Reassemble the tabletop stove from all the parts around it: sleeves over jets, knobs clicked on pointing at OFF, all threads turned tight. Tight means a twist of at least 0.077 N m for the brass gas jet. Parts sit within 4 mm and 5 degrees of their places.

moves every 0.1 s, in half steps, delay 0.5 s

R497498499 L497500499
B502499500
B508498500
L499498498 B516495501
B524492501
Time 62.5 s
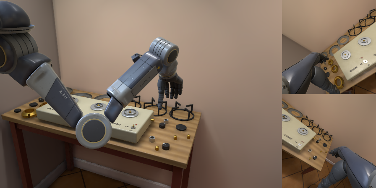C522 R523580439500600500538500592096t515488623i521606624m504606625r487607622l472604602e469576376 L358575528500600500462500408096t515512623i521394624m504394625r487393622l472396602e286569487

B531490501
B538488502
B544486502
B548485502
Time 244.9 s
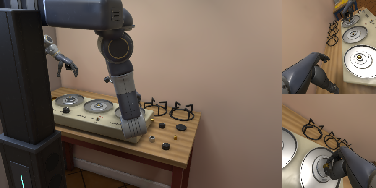C522 R487629523500600500562500578003t514534624i517560626m506543572r490540564l479539558e494602429 L383605590500600500401500485094t515507624i524399625m506399626r490460566l479461559e328540519

hold
R500500494498500501500t508516495i502482493 L495498493
R499498496t501505499i502494499m500500501r500500501l500500501 L479504485500504500500
R498494501501500502500t498499500i501500500 L459512473500508500500
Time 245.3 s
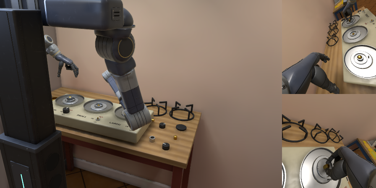C522 R487629524500600501589500546002t509533623i518557626m506544569r490540561l479540555e498600442 L383606590500600500401500485094t515507624i524399625m506399626r490460566l479461559e328540519

R498478501t498498500i501502500 L441516463500512500500
R499462498500496500500t499497499i500502499e516492520 L430520456500514500500
R501458497500488500500t500495500i500505500m500500501r500500501e520492512 L427524455500514500500e477510468
R505460496500478500500t502488500i499514499m500500502r500500503l500500502e515496501 L430528456500514500500e480510471
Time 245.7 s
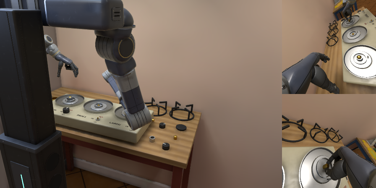C522 R488629523500600501589500545003t511533624i516558626m506544566r490540558l479540553e498599443 L383605589500600500401500485094t515507624i524399625m506399626r490460566l479461559e327540519

R508460493500470500500t504489501i499514500m500500502r500501503l500500503e512500487 L435536459500514500500e486516475
R508460488500464500500t504492501m500500502r500501503l500500503e510502477 L441550463500514500500e495524482
R511462485500462500500t503497501i499504500m500500505r499501503e507502469 L452562469500516500500
R515466479500462500500t502499500r500500502l500500502e503504464 L464570478501514502500
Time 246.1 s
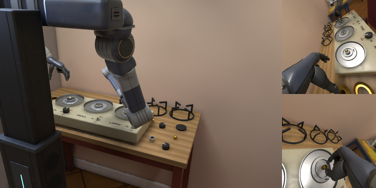C522 R487624523500600501588500547006t509530623i517560626m506544567r490540560l479540554e499599445 L368610581500600500400500494094t515507624i524399625m506399626r490460566l479461559e322543512

R520472475500464500500r500500502e498506456 L480562486499512503500
R522478472500464500500 L493548492499508503500
R525482469500462500500r500500501 L498540494500506500500
R526486467498462501500l501499501 L499542496502508499500
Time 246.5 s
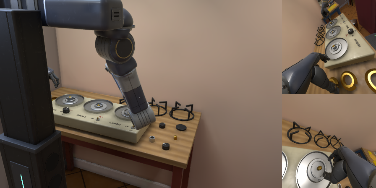C522 R488615522499600501575500566025t513519624i516574626m506544570r491540563l478540557e502598442 L354619573501600500400501505094t515507624i524399625m506399626r490460566l479461559e319547506

R525488465500462500500 L499542496500508500500
R526492467500462500500e482504460 L501538497501508502500
R528494466500464500500e499498464 L501522497
R529496465500464500500 L501506497
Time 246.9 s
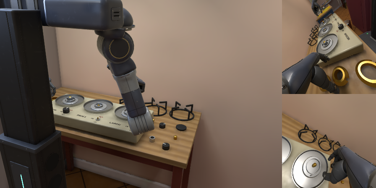C522 R492610517499600501554500584025t515519624i515575626m506544574r490540565l478540559e501600433 L350632571500600500401500513094t515507624i524399625m506399626r490460566l479461559e322553508

R529498463500462500500 L501498497500500500500
R529500463500462500500
R529500463500464500500
R528500466500464500500
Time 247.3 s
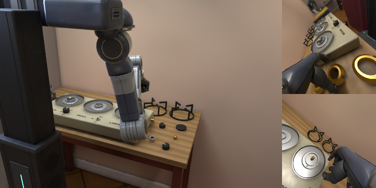C522 R497607511499600500528500596025t515519624i515575626m506544574r490540566l479539560e495601423 L350641571500600500402500519094t515507624i524399625m506399626r490460566l479461559e327558511

R528502466500462500500
R526504467500462500500
R526508467500462500500
R524512467498462501500
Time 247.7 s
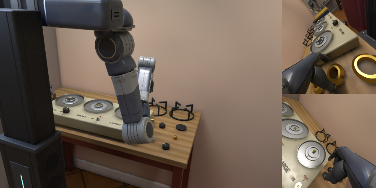C522 R503607503499600500500500600025t515519624i515575626m506544574r490540566l479539560e499599415 L350641571500600500402500519094t515507624i524399625m506399626r490460566l479461559e328559511

R524518467498464501500
R521522471500464500500
R518526476500462500500
R515532479500462500500
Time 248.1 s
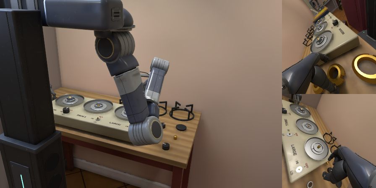C522 R509607497500600500472500596025t515519624i515575626m506544574r490540566l479539560e505595408 L350641571500600500402500519094t515507624i524399625m506399626r490460566l479461559e328559511

R514536482500462500500
R509538486500462500500
R506538489500462500500
R505538492500464500500
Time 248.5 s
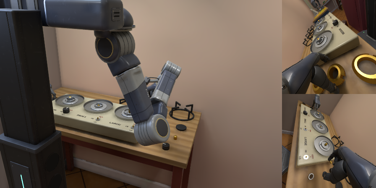C522 R514612490500600500447500585025t515519624i515575626m506544574r490540566l479539560e510592404 L350641571500600500402500519094t515507624i524399625m506399626r490460566l479461559e328559511

R502540495502464499500
R501540497502464499500
R501540497500468500500
R499536498500476500500
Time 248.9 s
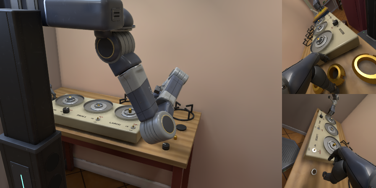C522 R516620487500600499425500566025t515519624i515575626m506544574r490540566l479539560e515589403 L350641571500600500402500519094t515507624i524399625m506399626r490460566l479461559e328559511

R499522498500488500500
hold
hold
hold
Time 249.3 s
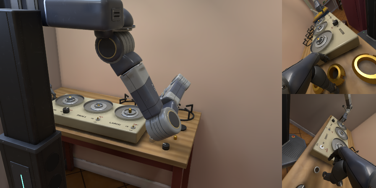C522 R517628487500600500410500543025t515519624i515575626m506544574r490540566l479539560e519587406 L350641571500600500402500519094t515507624i524399625m506399626r490460566l479461559e328559511

hold
hold
L502498499
hold
hold
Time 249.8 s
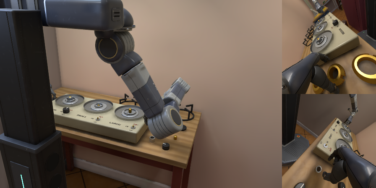C522 R517632487500600500407500536025t515519624i515575626m506544574r490540566l479539560e521587409 L350641571500600500402500519094t515507624i524399625m506399626r490460566l479461559e328559511

L501500497
L501510497
L499520498
L499524498
L501524497
L502524499
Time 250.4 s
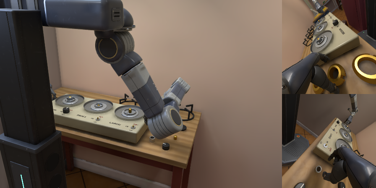C522 R517632487500600500407500536025t515519624i515575626m506544574r490540566l479539560e521587409 L350641571500600500402500519094t515507624i524399625m506399626r490460566l479461559e328559511

L500524500
L502520499
L501516497
hold
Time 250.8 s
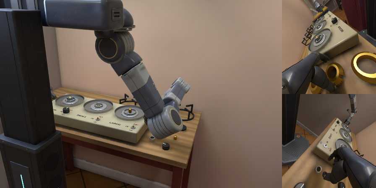C522 R517632487500600500407500536025t515519624i515575626m506544574r490540566l479539560e521587409 L350646571500600500402500519094t515507624i524399625m506399626r490460566l479461559e330561512

hold
L499498498
hold
hold
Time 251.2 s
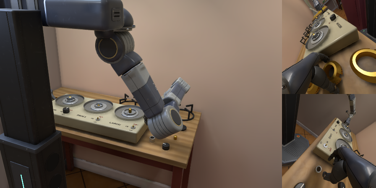C522 R517632487500600500407500536025t515519624i515575626m506544574r490540566l479539560e521587409 L350651571500600500402500519094t515507624i524399625m506399626r490460566l479461559e334563514

Lt500497500i500504500m500503500
Lt500496500i500505500m500504500
Lt500496500i500505500m500504500
Lt500496500i500505500m500504500
Lt500496500i500505500m500504500
Lt500496500i500505500m500504500
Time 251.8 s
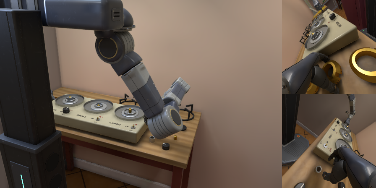C522 R517632487500600500407500536025t515519624i515575626m506544574r490540566l479539560e521587409 L350652571500600500402500519093t515507624i524399625m506399626r490460566l479461559e335564515

Lt500496500i500505500m500505500
Lt500501500i500499500m500505500
Li500499500m500505500
Lt500497500i500502500m500501499
Lt500486501i500507501m500503500r500500498l500500499
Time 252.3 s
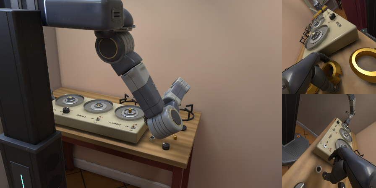C522 R517632487500600500407500536025t515519624i515575626m506544574r490540566l479539560e521587409 L350652571500600500402500519082t515502625i524406625m506404626r490460566l479461559e335564515

Lt501478500i499511500m500507499r500500497l500500497
Lt501477500i499511500m500510499
L501496497i499512500r500500497
L501488497m500511499r500500497l501499498
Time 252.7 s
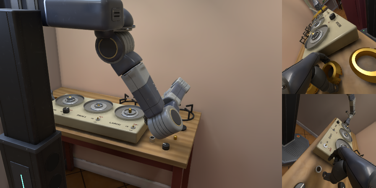C522 R517632487500600500407500536025t515519624i515575626m506544574r490540566l479539560e521587409 L350652571500600500402500519078t515502624i524408625m506409626r490460566l479461559e335564515

L500470500502494499500l501499498e473480487
L499448498502488499500m500510499r500500497l501499498
L502426495500482500500l500500498
L509414495500478500500r500499497l500500498
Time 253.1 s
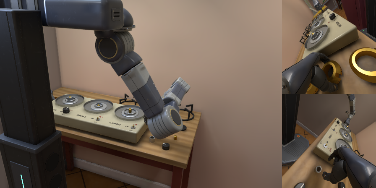C522 R517632487500600500407500536025t515519624i515575626m506544574r490540566l479539560e521587409 L350652571500600500402500519075t515499625i524409625m506409625r490460563l479461557e335564515

L521412492500476500500e451460457
L536418488500478500500t500479500r500499498l500499498e459460460
L556432483500478500500e467468465
L571446479499476498500e475476469
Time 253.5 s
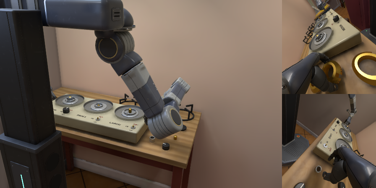C522 R517632487500600500407500536025t515519624i515575626m506544574r490540566l479539560e521587409 L350644571500600500401500513074t515499625i524409625m506409625r490460560l479460554e329561511

L581462475499476498500r500499499l500499499e482482477
L584476474500476500500e489482487
L586486473500476500500e494486496
L588490472499476498500t501479500r500498499e498482505
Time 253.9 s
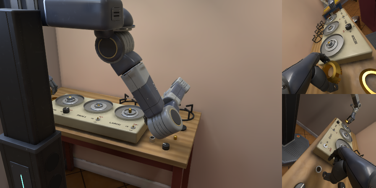C522 R517632487500600500407500536025t515519624i515575626m506544574r490540566l479539560e521587409 L356626570499600501400499496075t515499625i524409625m506409625r490459557l478459552e318552502

L586494473501476497500
L581500475502478499500
L559510481500480500500
L536514488499484498500
